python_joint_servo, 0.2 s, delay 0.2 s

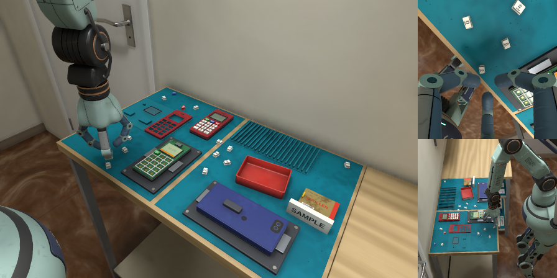R joints -16 26 138 -8 10 89, 303 89 52, 1 0 -100, 40 -91 0, 24, tips 0 -20 133, 18 10 133, -17 10 133. Torso joints 310. Base. Camera 34 -376 471, 66 44 -61, 58 -81 4
arm.servo_j([-0.273, 0.459, 2.417, -0.136, 0.174, 1.561])
arm.gripper.move(0.024)
arm.move_thumb(0.000, -0.020, 0.133)
arm.move_index(0.018, 0.010, 0.133)
arm.move_middle(-0.017, 0.010, 0.133)
torso.move(0.310)
base.move(0.000, 0.000, 0.000)

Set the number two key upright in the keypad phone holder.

arm.servo_j([-0.307, 0.523, 2.430, -0.236, 0.101, 2.104])
